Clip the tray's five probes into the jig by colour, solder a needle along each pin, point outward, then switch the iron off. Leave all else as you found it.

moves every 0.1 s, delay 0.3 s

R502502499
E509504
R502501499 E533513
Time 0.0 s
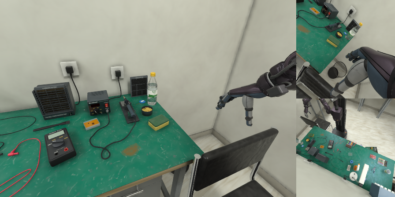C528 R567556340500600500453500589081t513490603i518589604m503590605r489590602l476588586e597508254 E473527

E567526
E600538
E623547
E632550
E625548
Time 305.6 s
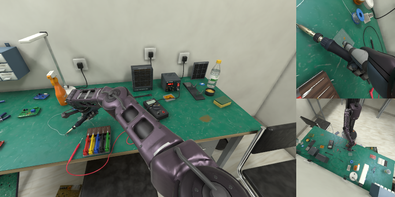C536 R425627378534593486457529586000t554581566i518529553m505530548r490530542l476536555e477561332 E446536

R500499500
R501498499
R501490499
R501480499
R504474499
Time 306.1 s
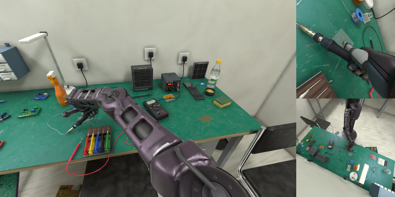C536 R425627379534593486457529586000t554581566i518529553m505530548r490530542l476536555e477561331 E446536

R511474498
R525481499e531478516
R538489499e542480519
R547495498e551484518
R550498498e553490515
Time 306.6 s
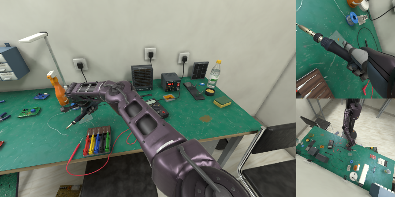C536 R427619379534593486457528586000t554581566i518529553m505530548r490530542l476536555e482555334 E446536

R550499498e551494511
R550499498e551496507
R551499498e551499504
R551499498e550501501
R549499498e549501497
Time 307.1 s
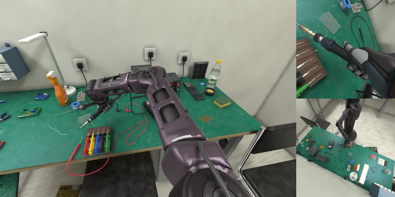C536 R452616379534593487457528586000t554581566i518529553m505530548r490530542l476536555e511547343 E446536

R546500498
R534501499
R521502499
R509502499
hold
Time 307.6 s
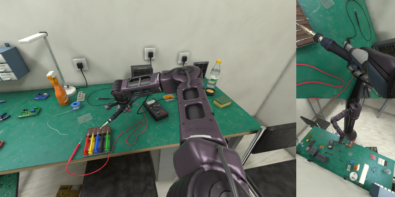C536 R476616379534593486457528586000t554581566i518529553m505530548r490530542l476536555e534549342 E446536

hold
hold
R499504499
R499510498
R500512498
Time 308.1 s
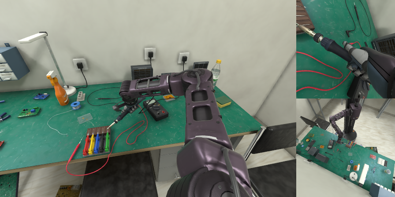C536 R480617379534593486457528586000t554581566i518529553m505530548r490530542l476536555e536549342 E446536

R500510499
R500505499
hold
R499501498
hold
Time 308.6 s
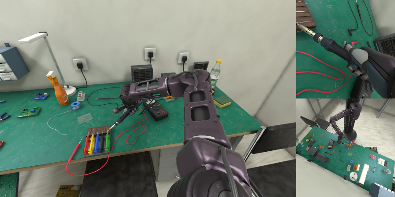C536 R480621379534593486457528586000t554581566i518529553m505530547r490530542l476536555e535550342 E446536

hold
hold
hold
hold
hold
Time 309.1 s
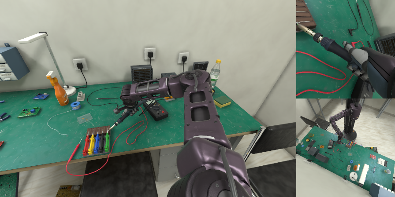C536 R480622379533593486457528586000t554581566i518529553m505530547r490530542l476536555e535551342 E446536

hold
hold
hold
hold
hold
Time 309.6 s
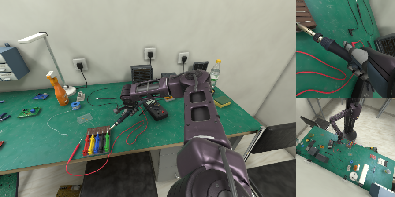C536 R480622379533593486457528586000t554581566i518529553m505530547r490530542l476536555e535551342 E446536

hold
hold
hold
R499491499
R501480500501501499500
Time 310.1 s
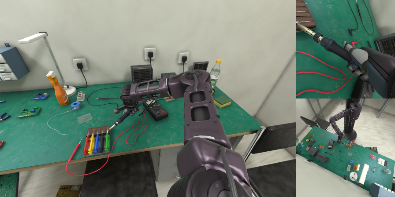C536 R480622379533593486457528586000t554581566i518529553m505530547r490530542l476536555e535551342 E446536

R508472505501505500500
R517469512501509502500
R525470518501514504500
R531474522501517505500
R533476524501519506500
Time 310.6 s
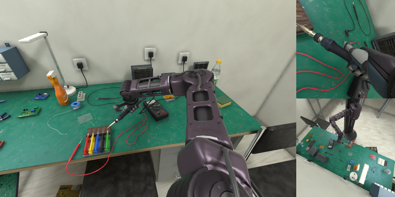C536 R481616379532593485460528587000t554581566i518529553m505530548r490530542l476536555e538550341 E446536

R534477524501519506500
R533477524501518505500
R534477524501518505500
R533477524501519505500
R533477524501519506500e503494497
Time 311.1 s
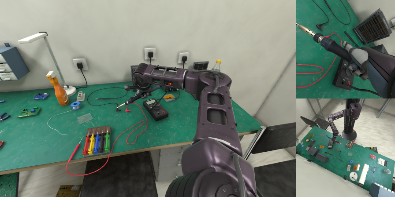C536 R497602392516596478487524596000t554581566i518529553m505530548r490530542l476536555e549550337 E446536

R532477523501519506500e501490498
R533477523502519505500e498488500
R533477523502519505500e494487502
R533477523501518505500e490488502
R529477522501516505500
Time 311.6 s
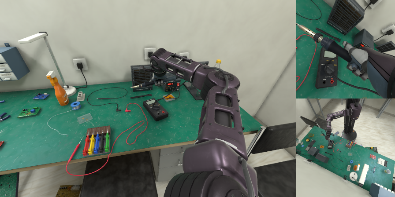C536 R512591403500597477514523596000t554581566i518529553m505530548r490530542l476536555e550549336 E446536

R524478520501515504500
R512479515501510502500
R501482509
R497489504
hold
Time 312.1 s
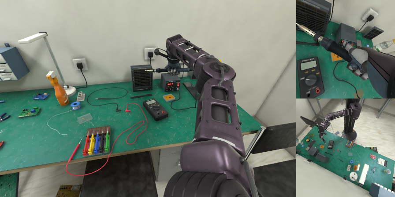C536 R528579416483597480542525587000t554581566i518529553m505530548r490530542l476536555e541541339 E446536

hold
hold
hold
R499499498
hold
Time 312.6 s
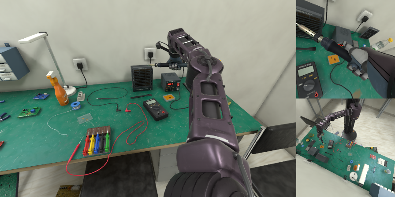C536 R528576418483597481543525587000t554581566i518529553m505530548r490530542l476536555e537539340 E446536

R499499497
hold
R499499497
hold
hold
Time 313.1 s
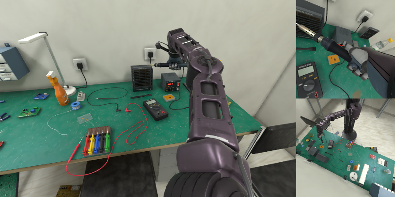C536 R528576418483597481543525587000t554581566i518529553m505530548r490530542l476536555e538539339 E446536

hold
hold
R499500499501501501500
R497500501501506503500
R494501505502513507500
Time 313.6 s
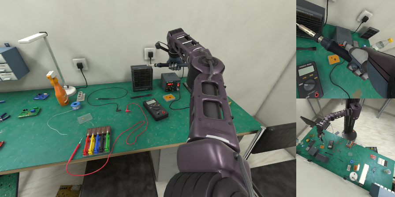C536 R528576418483597481543525587000t554581566i518529553m505530548r490530542l476536555e538539339 E446536

R489501510504521512500
R486502513506526516500
R486501513508528516500
R486501513510528515500
R487500511511527514500
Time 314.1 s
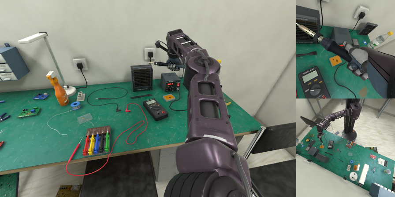C536 R525576421471595488555527579000t554581566i518529553m505530548r490530542l476536555e535540340 E446536

R487499510512525513500
R488498508512522511500
R489498507511518509500
R490498505509515507500
R493498503507511505500
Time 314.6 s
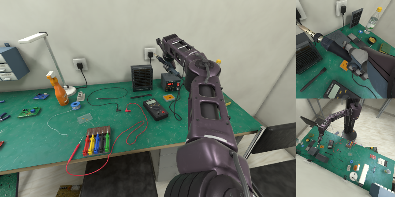C536 R517577430449582526580534550000t554581566i518529553m505530548r490530542l476536555e538542340 E446536

R496499501504507503500
R498499499
hold
hold
hold
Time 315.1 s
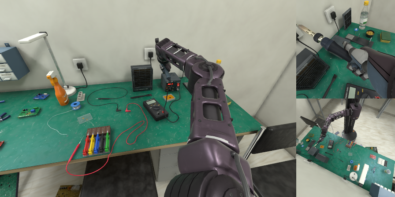C536 R513576433449572547585536537000t554581566i518529553m505530548r490530542l476536555e539543340 E446536

hold
hold
R501499499
hold
hold
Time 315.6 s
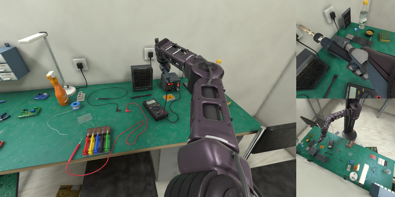C536 R513576433449572546585536537000t554581566i518529553m505530548r490530542l476536555e539543340 E446536

hold
B498498500
B494491501
B487481503
B479471504
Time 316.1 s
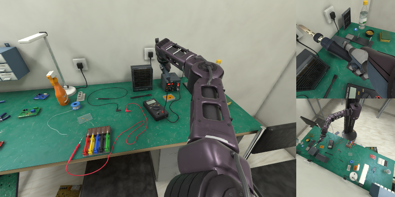C536 R513576433449572546585536537000t554581566i518529553m505530548r490530542l476536555e540543340 E446536

B472462505
B468456506
R500498498 B465451507
B463448508
B463448508
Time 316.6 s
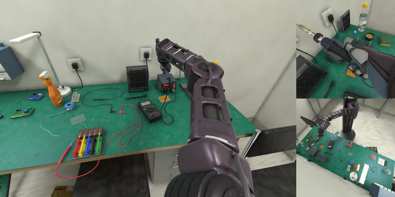C536 R514576433449572546585536537000t554581566i518529553m505530548r490530542l476536555e542543341 E446536

B465451507
B468456506
B473462505
B476470503
B482479503
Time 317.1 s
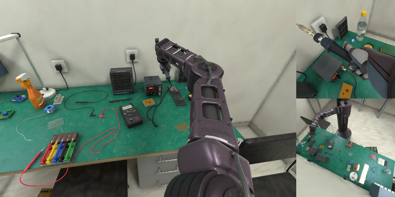C536 R513576433449572546585537537000t554581566i518529553m505530548r490530542l476536555e539543340 E446536

B490489502
B499492500
R496499497 B506486500
B508473502
B507461505
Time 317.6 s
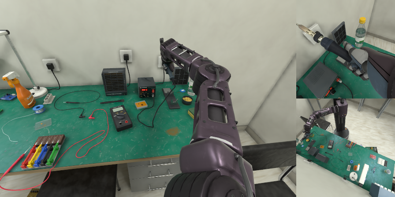C536 R519576432448572547585537537000t554581566i518529553m505530548r490530542l476536555e548545339 E446536

R506508509 B505454503
B503455504
R499495496 B501465505
B501480503
hold
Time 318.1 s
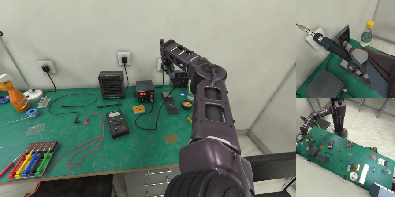C536 R519577434449572546585537537000t554581566i518529553m505530548r490530542l476536555e546544341 E446536

hold
hold
hold
hold
hold
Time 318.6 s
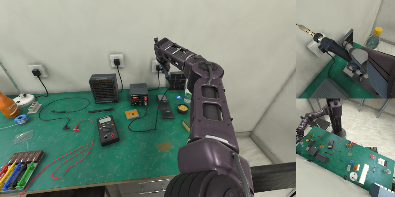C536 R513575433449572547585536538000t554581566i518529553m505530548r490530542l476536555e540543340 E446536

hold
hold
hold
R502507494498501498500
R504517490495502496500
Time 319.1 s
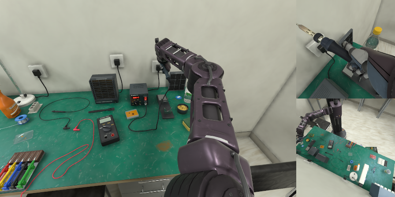C536 R513576433449572546585536537000t554581566i518529553m505530548r490530542l476536555e539543340 E446536

R507529484491504493500
R508538480488505491500
R509544477487506490500
R510546476487506490500
R511547476487506490500
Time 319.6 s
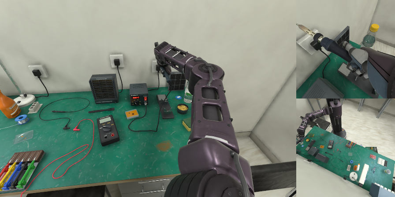C536 R515585429456579542589533531000t554581566i518529553m505530548r490530542l476536555e540546340 E446536

R510547479487505490500
R507546486489504492500e479510505
R504543493493503494500
R502533498497502497500
R501523501
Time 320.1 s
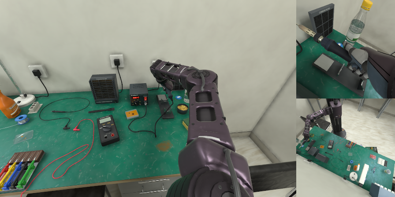C536 R521607419473592528596523516000t554581566i518529553m505530548r490530542l476536555e538551341 E446536

R500511501
hold
hold
hold
hold
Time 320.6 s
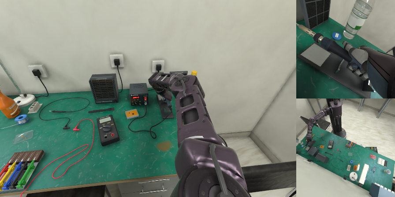C536 R522623418478595522597519512000t554581566i518529553m505530548r490530542l476536555e530556343 E446536

R500505498
R499511498499500500500
R499514498
R499513498
R500511498
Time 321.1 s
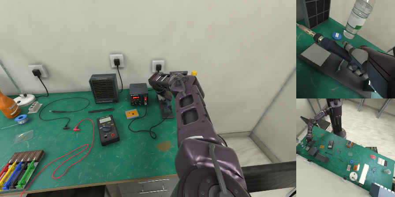C536 R522624418478595522597519512000t554581566i518529553m505530548r490530542l476536555e530556343 E446536

R500509498
R500505499
hold
R501500498
hold
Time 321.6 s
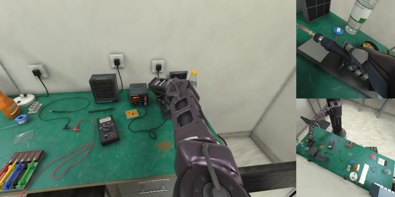C536 R522631417478595521597519512000t556581566i518529553m505530548r490530542l476536555e526561343 E446536

R501499498
Ri500501500m500501502r500500502l500500501
Ri500508517m500505521r501502520l500505510
Ri501527531m500523539r500518538l498515518
Ri501536530m499538538r499535541l498517516
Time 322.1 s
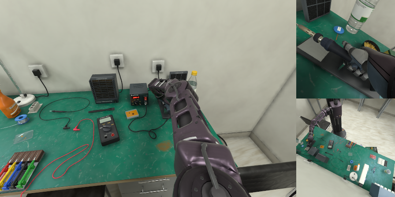C536 R522631417478595521597519512000t556580566i518529553m505530548r490530542l476536555e526561343 E446536

Ri502536517m500534525l498516511
Ri501520506m500524509r499522510
Rt500499500i500506501m500517506r499512503l499505502
Ri500499500m499516504r499509502
Rt499500500m499514504r499509502
